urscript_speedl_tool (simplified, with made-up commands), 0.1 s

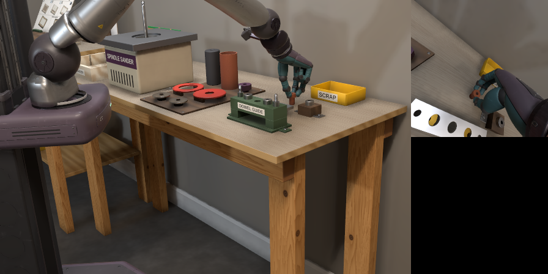R 221 384 1367, 0 100 0, 79 0 61, 13, tips 14 34 123, 25 63 125, 6 60 124, -10 43 56, -22 42 51. Base. Camera 421, -2 34 94, 100 6 0

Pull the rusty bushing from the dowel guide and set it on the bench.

speedl(in_tool([0.000, 0.000, 0.000, 0.00, 0.00, 0.00]), a=5)
rq_move(255)
set_thumb([-0.017, -0.064, 0.038])
set_index([-0.001, 0.044, 0.018])
set_middle([0.002, 0.018, 0.003])
set_ring([0.000, 0.000, 0.000])
set_little([0.000, 0.000, 0.000])
set_base([0.000, 0.000, 0.00])
